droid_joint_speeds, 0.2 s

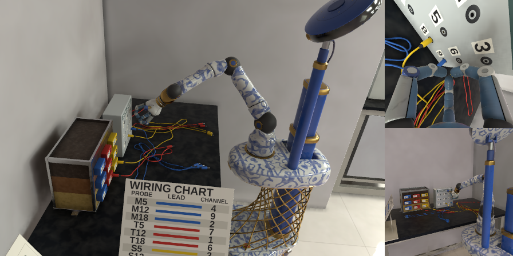R joints 58 45 64 99 92 -32 -60, 691 -160 116, 69 -15 -70, 18 -91 37, 9, tips 0 -13 133, 10 6 133, -10 7 133. Torso joints 468. Base. Camera 710 1411 990, -17 -85 -50, -99 15 7

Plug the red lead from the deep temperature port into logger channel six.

[0.06, -0.07, 0.03, 0.09, 0.00, 0.02, 0.05, 0.92, 0.000, -0.012, 0.000, 0.013, 0.008, 0.000, -0.012, 0.007, 0.000, 0.000, 0.000, 0.000, 0.00]
